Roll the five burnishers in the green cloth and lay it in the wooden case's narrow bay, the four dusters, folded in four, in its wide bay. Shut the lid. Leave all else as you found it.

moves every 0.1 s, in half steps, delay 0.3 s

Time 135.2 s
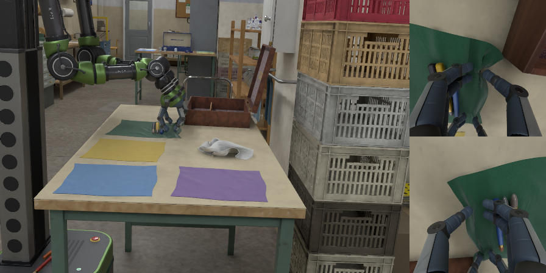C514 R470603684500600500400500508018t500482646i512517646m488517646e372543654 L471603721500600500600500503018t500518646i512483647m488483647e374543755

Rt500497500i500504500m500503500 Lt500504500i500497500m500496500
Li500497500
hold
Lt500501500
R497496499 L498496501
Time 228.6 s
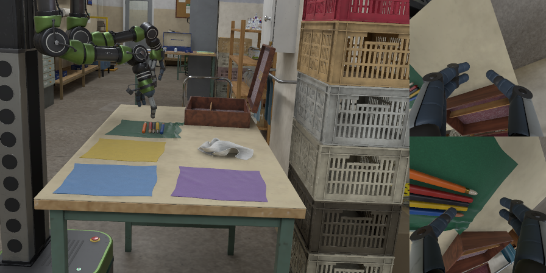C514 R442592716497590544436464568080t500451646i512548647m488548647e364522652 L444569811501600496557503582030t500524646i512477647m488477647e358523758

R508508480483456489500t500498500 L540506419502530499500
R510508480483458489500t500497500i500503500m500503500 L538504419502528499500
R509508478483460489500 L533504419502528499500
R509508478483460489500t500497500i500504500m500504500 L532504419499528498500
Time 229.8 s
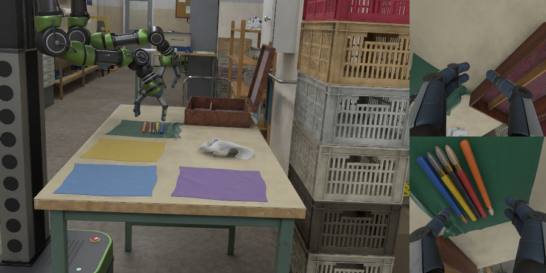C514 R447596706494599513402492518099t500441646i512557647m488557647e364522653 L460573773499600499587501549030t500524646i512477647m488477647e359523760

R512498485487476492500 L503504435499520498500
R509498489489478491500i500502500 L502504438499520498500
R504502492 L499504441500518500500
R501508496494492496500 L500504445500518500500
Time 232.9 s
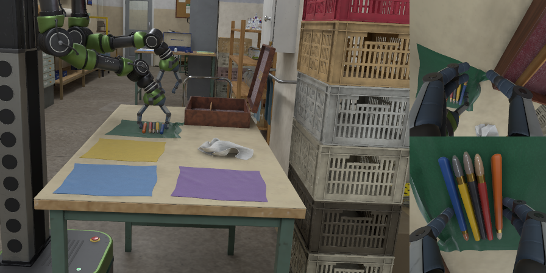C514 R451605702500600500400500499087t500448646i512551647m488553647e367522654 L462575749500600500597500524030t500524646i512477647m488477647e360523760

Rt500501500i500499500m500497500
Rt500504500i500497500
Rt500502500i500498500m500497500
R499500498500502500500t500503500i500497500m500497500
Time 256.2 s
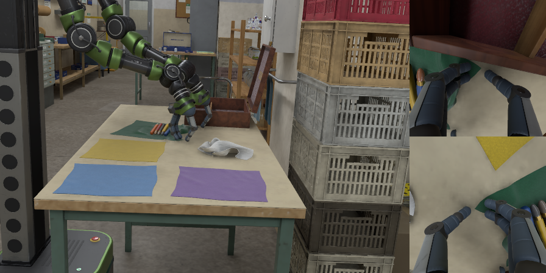C514 R483606661499600501415498553024t500479645i512521647m488520647e390517655 L497606718498600500600502509024t500521645i512480646m488480647e409508743

hold
Rt500500501
hold
Rt500503500i500496500m500497500 Lt500497500i500504500m500504500
Rt500505500i500495500m500495500 Lt500496500i500505500m500505500
Rt500506500i500495500m500494500 Lm500505500
Rt500505500i500495500m500494500 Lt500496500i500505500m500505500
Rt500505500i500495500m500494500 Lt500496500i500505500m500505500
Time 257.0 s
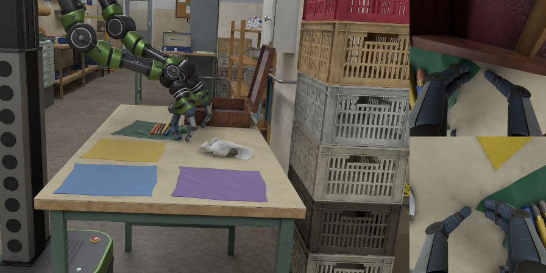C514 R483606661499600500415499553020t500481646i512518647m488518647e390517655 L497606718498600500600502509020t500520645i512482647m488482647e409508743

Rt500505500i500495500m500494500 Lt500496500i500505500m500505500
Rt500505500i500495500m500494500 Lt500496500i500505500m500505500
Rt500505500i500494500m500494500 L496500501t500496500i500505500m500505500
Rt500505500i500494500m500494500 Lt500496500i500505500m500505500
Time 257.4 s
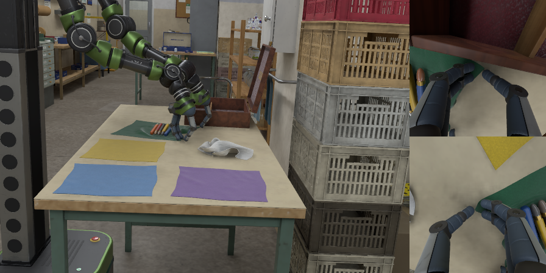C514 R483606662499600501415499553009t500486646i512513647m488512647e390517655 L497606718498600500600502509011t500516645i512487647m488488647e409508743

Rt500505500i500494500m500494500 Lt500496500i500505500m500505500
Rt500505500i500494500m500495500 L498502501t500496500i500505500m500505500
R497502499t500505500i500494500m500495500 Lt500496500i500505500m500505500
Rt500506499i500494499 Lt500496500i500505500m500505500
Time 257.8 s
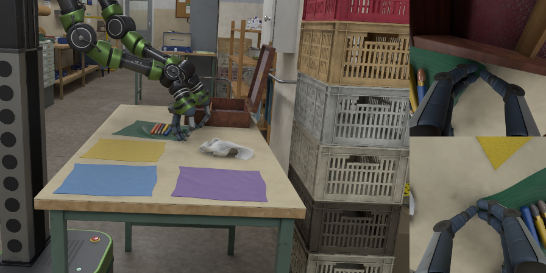C514 R483606662499600501415499553000t500492646i512507647m488505647e390517655 L496606718498600500600502509001t500511645i512492647m488493647e409508743

Rt500505498i500495498m500495498 Lt500495500i500505500
Rt500510495i500492496m500492496 Lt500495500
Rt500511495i500491496m500491496 Lt500495500
R497502499 L496502501t500497499i500502499
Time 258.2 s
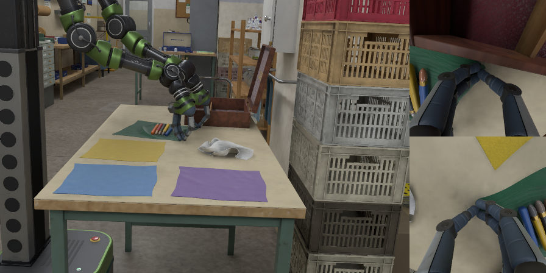C514 R483606662499600501415499553000t500493647i512505648m488504648e390517655 L497606718498600500600502509000t500508646i512497647m488498647e409508743

Lt500495498i500506498m500506498
L494502502t500491495i500508496m500508496
Li500509496m500508496
L496500501
hold
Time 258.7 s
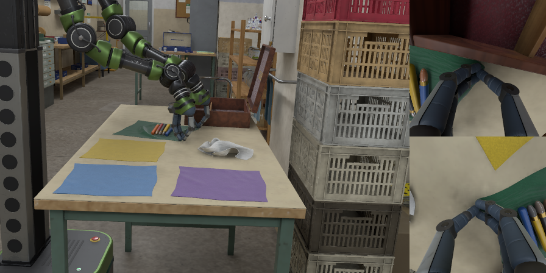C514 R483606662499600501415498553000t500494646i512504647m488503647e390517655 L497606718498600500600502509000t500506646i512497647m488498647e409508743

hold
R498504501 L498502501
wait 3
R497500499t500512495i500490496m500491496 L498498501t500490496i500509497m500508497
R496498499t500515493i500488495m500488495 L496496501t500487494i500511495m500510495
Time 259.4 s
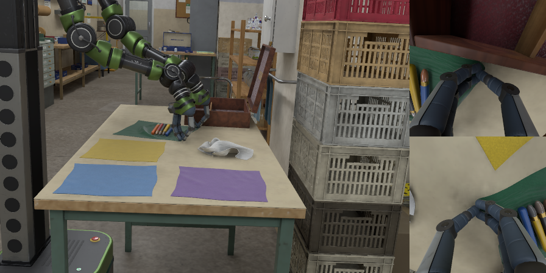C514 R483606662499600500415499553000t500494646i512504647m488503647e390517655 L496606718498600500600502509000t500505645i512498647m488499647e409508743

R496494499t500515492i500487494m500488494 L496492501m500511495
R496490499 L494488500
R494486500502500499500 L494486500
R493484498 L492484501i500511495
R493484498 L494484500
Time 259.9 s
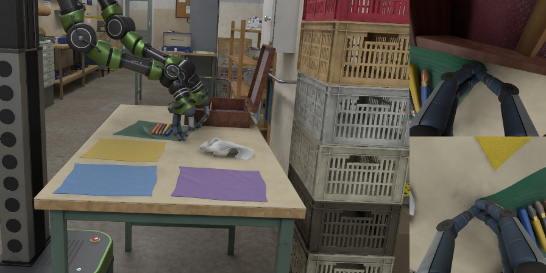C514 R483605661498600501415498553000t500494646i512504647m488502647e389518655 L496605718497600500600503509000t500504645i512499647m488499647e407509743

R494484500 L494484500
R496486499 L496488499t500501500i500497500m500496500
L496490499
R497494499
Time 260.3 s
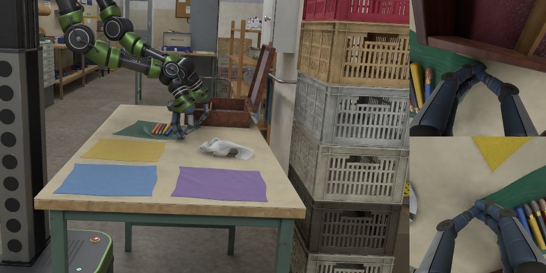C514 R482603661499600501415498553000t500495645i512503647m488502647e387518655 L496603718498600500600502509000t500505645i512499647m488500647e405511744

R498496501 Lt500497499i500500499m500501499
Li500501499
hold
hold
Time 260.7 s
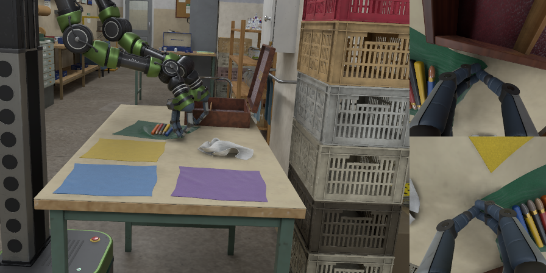C514 R482602661499600501415498553000t500495645i512503647m488502647e387519654 L495602718498600500600502509000t500506645i512496647m488496647e404511744

Lm500501499
Lt500499499
Lt500499500
hold
Lt500498499m500502499
Lt500498499
Lm500501500
hold
hold
Lm500502499
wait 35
L496498501499496498500
L496498501499490498500t500501500i500500499m500500499
L498498501499486498500t500507500i500494500m500494500
L499498503501484497500t500505500i500496500m500496500
L499498503501482497500t500512501i500488501m500489501
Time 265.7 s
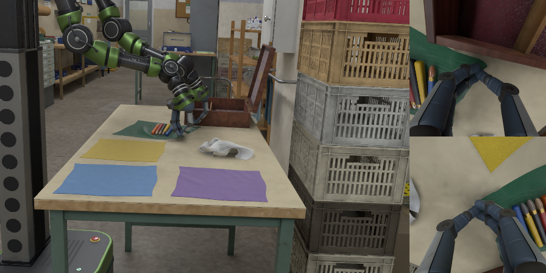C514 R482602661499600501415498553000t500495645i512503647m488502647e387518655 L495602718498600500599502511000t500505645i512496647m488496646e404511744

L499498503501480497500t500504500i500495500m500495500
L498498501499480498500t500509500i500490500m500490500
L498500501499480498500t500503500i500497500m500496500
L498500501499484498500t500507500i500493500m500492500
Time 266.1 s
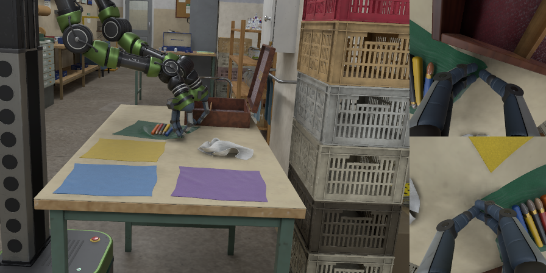C514 R482602661499600501415498553000t500495645i512503647m488502647e387518655 L495602718499600500598501521009t500514646i512488647m488488647e404511743

L499500503502486499500t500504500i500496500m500496500
L498500501502488499500t500506500i500493500m500494500
hold
L498502501500494500500
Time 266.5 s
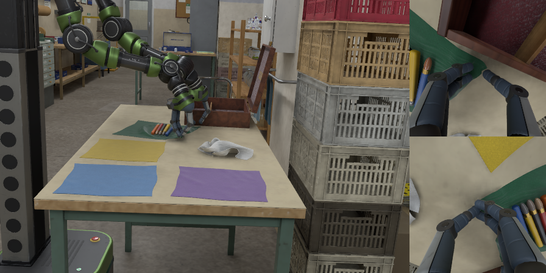C514 R482602661499600501415498553000t500495645i512503647m488502647e387518655 L495602718500600500595500530021t500520645i512482647m488481646e405510742

L498504501
L498510501
L496514501
L496514501
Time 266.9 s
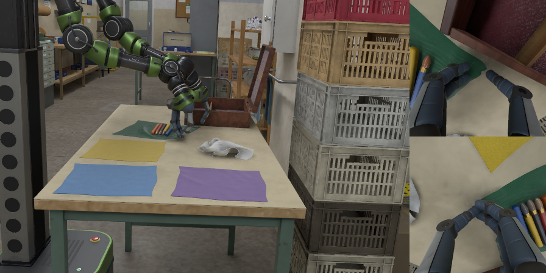C514 R482602661499600501415498553000t500495645i512503647m488502647e387518655 L495602718500600500594500534029t500524645i512477647m488477646e406510742

L496512501
L498508501
hold
hold
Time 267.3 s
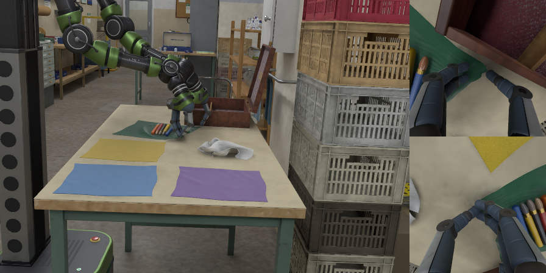C514 R482602661499600501415498553000t500495645i512503647m488502647e387519655 L495605718500600500594500534030t500524645i512477647m488477646e408509741

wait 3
L498500501498500501500
L498502501
hold
hold
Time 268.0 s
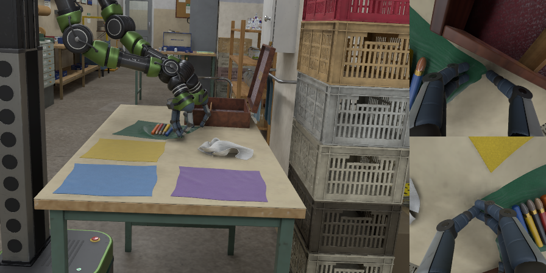C514 R482602661499600501415498553000t500495645i512503647m488502647e387519654 L495606718500600500594500534030t500524645i512477647m488477646e408508741

L496500501
L496502501
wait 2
Lt500501500
hold
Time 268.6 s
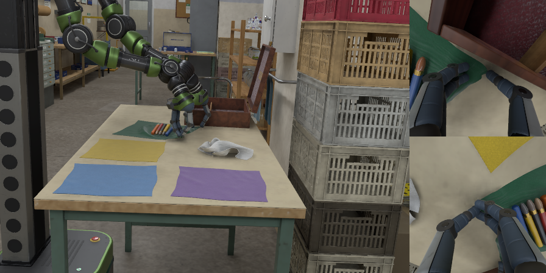C514 R482602661499600501415498553000t500495645i512503647m488502647e387518655 L496606718500600499594501534030t500524645i512477647m488477646e409508741

hold
Lt500496500i500505500m500505500
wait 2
L496502501t500496500i500505500m500505500
Lt500496500i500505500m500505500
Lt500496500
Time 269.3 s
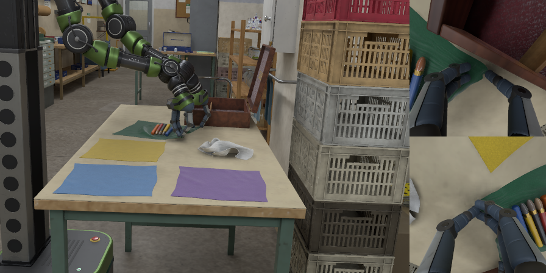C514 R482602661499600501415498553000t500495645i512503647m488502647e387518655 L496606718500600499594501534023t500521645i512480646m488481646e409508741

Lt500496500i500505500m500505500
Lt500496500i500505500m500505500
Lt500496500i500505500m500505500
Lt500496500i500505500m500505500
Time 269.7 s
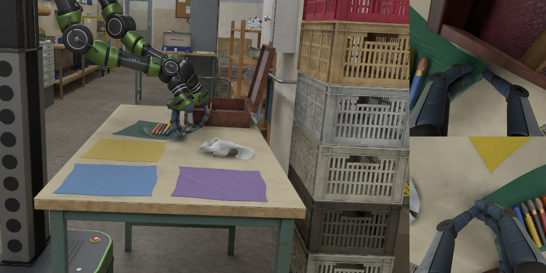C514 R482602661499600501415498553000t500495645i512503647m488502647e387518655 L496606718500600499594501534015t500517645i512485647m488486646e409508741

Lt500496500i500505500m500505500
Lt500496500i500505500m500505500
Lt500495500i500505500m500505500
Lt500495500i500505500m500505500
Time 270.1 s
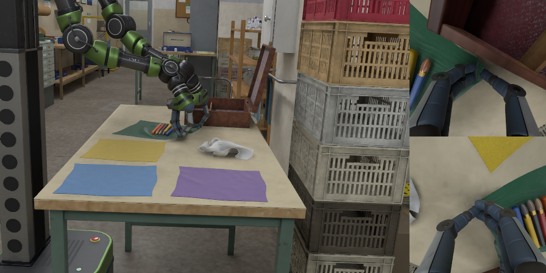C514 R482602661499600501415498553000t500495645i512503647m488502647e387518655 L496606718500600499594501534006t500513645i512490647m488491647e409508741

Lt500495500i500505500m500505500
Lt500495500i500505500m500505500
Lt500494500i500506500
L496502501501500502500t500498499i500503499m500503499
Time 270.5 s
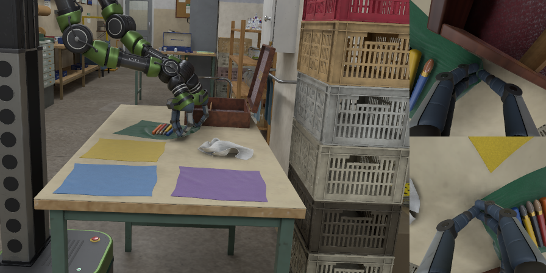C514 R482602661499600501415498553000t500495645i512503647m488502647e387518655 L496606718500600499594501534000t500509646i512494647m488495647e409508741

Lt500493497i500506497m500506497
Lt500489495i500509496m500510496
hold
Li500509496
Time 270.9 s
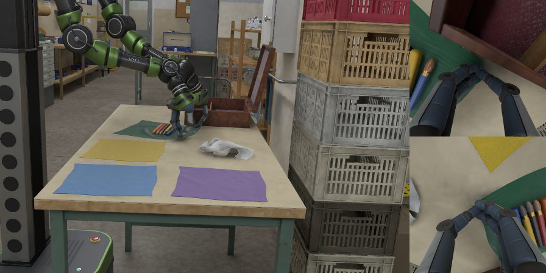C514 R482602661499600501415498553000t500495645i512503647m488502647e387518655 L496606718499600499594501534000t500508646i512495648m488496648e409507741

L495500504
hold
L497502503
hold
hold
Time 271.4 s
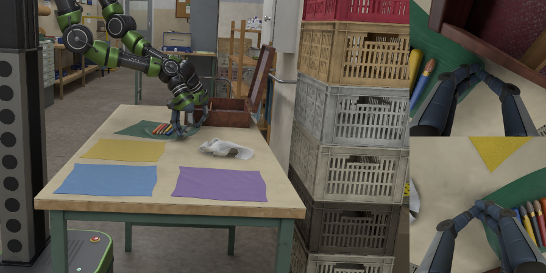C514 R482602661499600501415498553000t500495645i512503647m488502647e387518655 L496606718499600499594501534000t500508646i512495647m488496648e409508741

hold
R496494501499500498500t500515492m500488494 L494494502499500496500t500488495i500510496m500510496
R492490503498500494500t500516492i500487494 L491488503498500494500t500483492i500514494m500514494
R489484504497500491500m500487494 L489478504497500491500t500483491i500515493m500515493
R483480506496500489500 L487470505497500486500t500483491
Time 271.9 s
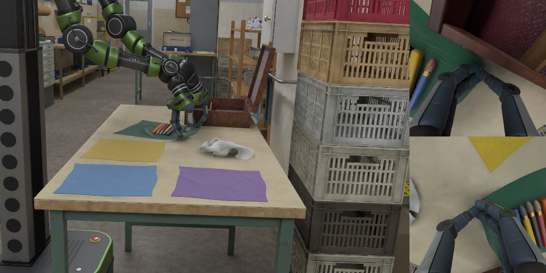C514 R482602661499600501415498553000t500495645i512503647m488502647e387519654 L496606718499600499594501534000t500508646i512495647m488496648e409508741

R481476506495500487500 L482466504497500484500
R477474508495500485500 L480466505495500485500
R477474508495500485500 L479470505495500487500
R474472509495500487500 L479472505495500487500
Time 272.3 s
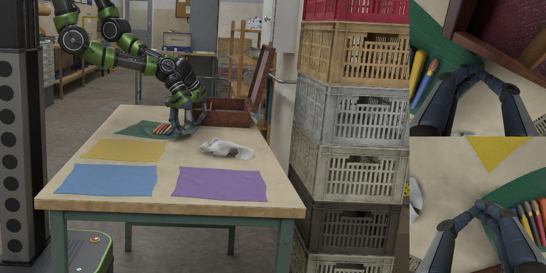C514 R480599662504600499415504553000t500496645i512503647m488502647e381520654 L494602719505600498594496534000t500507646i512496647m488497648e400513744

R471470508495500487500 L477476506495500487500
R469470508495500487500 L474476509495500487500
R465472510496500489500 L472480510496500489500
R463476510496500489500 L470482510498500488500
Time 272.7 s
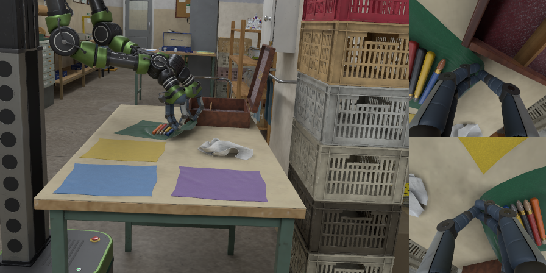C514 R477595663512599497416512553000t500496645i512503647m488502647e373522653 L491597719513599495593490535000t500507646i512496647m488497648e391517748

R463480510496500489500 L469486508497500486500
R462486511497500486500 L469488508495500487500
R462488511497500486500 L470490510495500487500
R462488513495500487500 L470492510495500487500
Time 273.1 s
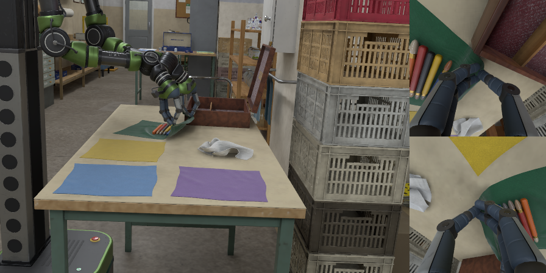C514 R471591665519598494417519553000t500496645i512503647m488502647e365522651 L487594721520598493592484535000t500507646i512496647m488497648e383520751

R462492513495500487500 L470494510495502487500
R462494511496500489500 L469496508496500489500
R463498510496500489500 L471498508496500489500
R463502510496500489500 L471500508495500487500
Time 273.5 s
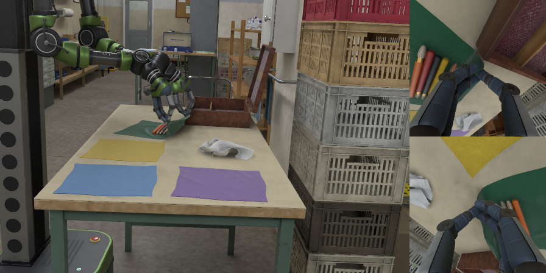C514 R466589667526596492419526552000t500496645i512503647m488502647e358523649 L482593722527596490591478535000t500507646i512496647m488497648e374522754

R466506512495500487500 L474504509497500486500
R467506509497500486500 L475506508497500486500
R472506510498500488500 L477506506497500491500
R475506507 L482504504497500491500
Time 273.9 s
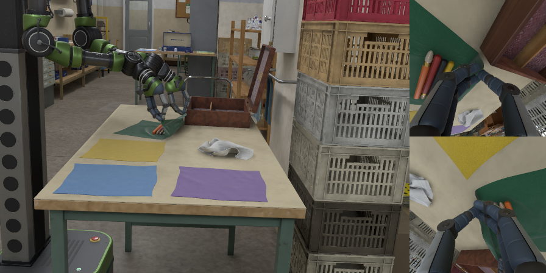C514 R460589668532594490421533551000t500496645i512501647m488502647e353522646 L478593724533594488589473535000t500507646i512496647m488497648e368522757

R485504505498500494500 L486502503
hold
hold
R497500499500500500500 L498500501
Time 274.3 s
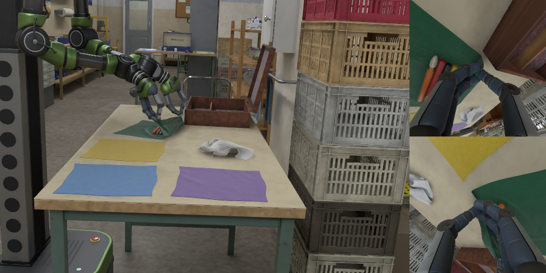C514 R457590670537592489423538551000t500496645i512501647m488502647e350522644 L475594725538592487588469536000t500507646i512496647m488497648e363523759

hold
hold
hold
R491504503499500496500 L494502502499500498500
R485510505497500492500 L491506503498500494500
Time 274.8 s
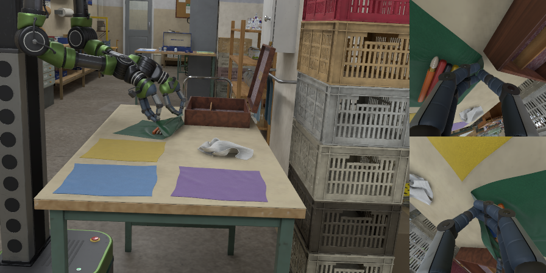C514 R456590670538592488423538551000t500496645i512501647m488502647e350522643 L475594725539591487588468536000t500507646i512496647m488497648e363523759

R477516506496500489500 L485512505497500491500
R473520507497500486500 L480514505495500487500
R473522507497500486500 L480514505495500487500
R475524507497500486500 L480514505495500487500
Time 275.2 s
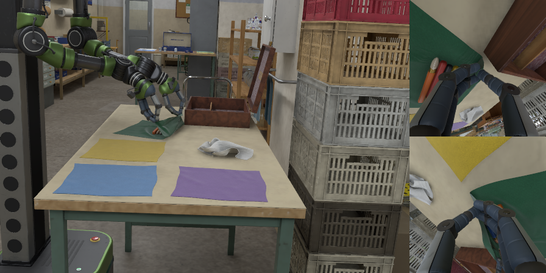C514 R455592670540591487424541550000t500496645i512501647m488502647e349522643 L474595725541590486587466536000t500507646i512496647m488497648e362523760

R479522505496500489500 L483514506496500489500
R485522505497498491500 L485516505497500491500
R489520504497498492500 L487514505497500491500
R489520504497500492500 L487514505497500491500
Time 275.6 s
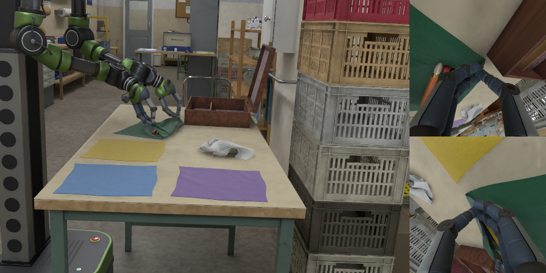C514 R451595671547587486427547550000t500496645i512501647m488502647e348521641 L472598726547587484584461537000t500507646i512496647m488497648e358523761

R491520503497500492500 L487514505497500492500
R491518503497500492500 L489512504498500494500
R494516500 L491510503498500494500
R496512499499500496500 L493508504
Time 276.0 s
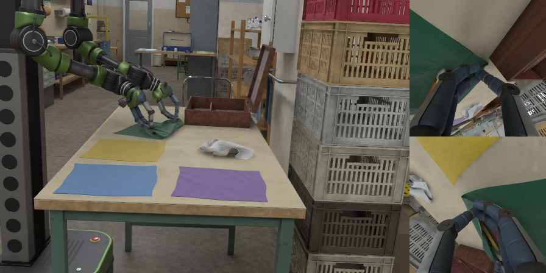C514 R450599672551585484429551549000t500496645i512501647m488502647e349522640 L470600726551584483582458538000t500507646i512496647m488497648e357522762

hold
hold
R498500501
hold
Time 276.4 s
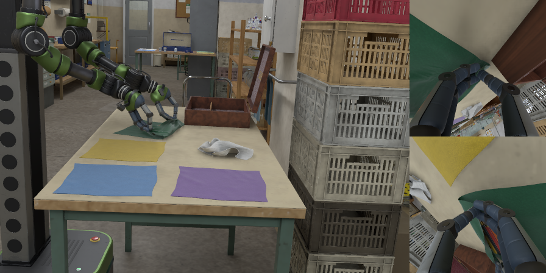C514 R449601672553583484431554548000t500496645i512501647m488502647e350522641 L469602727553583482581456538000t500507646i512496647m488497648e356522762

hold
R496500501 L496500501
R494500502 L492500503
R492502503 L489500504
R491502503 L485500505
R489504504 L483500506
R489504504 L481502506
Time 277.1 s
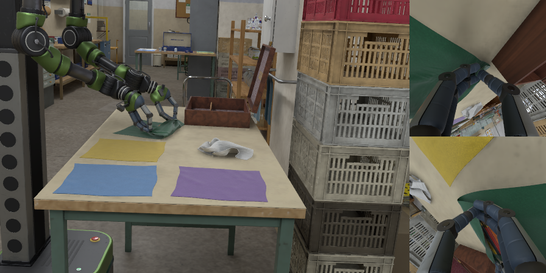C514 R449601672553583484431554548000t500496645i512501647m488502647e350522641 L469602727553583482581456538000t500507646i512496647m488497648e355522763

R487504505 L479502507
R487504506 L477502508
R487504506 L477500508
R489504506 L478500510
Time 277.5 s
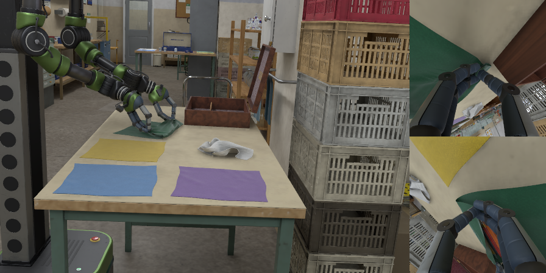C514 R447602673553583484431554548000t500496645i512501647m488502647e350522640 L466602728553583482581456538000t500507646i512496647m488497648e353522764

R489504506 L480500509
R489504504 L480502509
R489502504 L481502506
R489502504 L483502506
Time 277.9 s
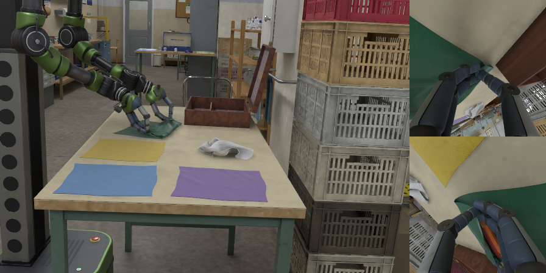C514 R446603673553583484431554548000t500496645i512501647m488502647e350522640 L463602730553583482581456538000t500507646i512496647m488497648e350522765

R491502503 L485500505
R492502503 L489500504
hold
hold
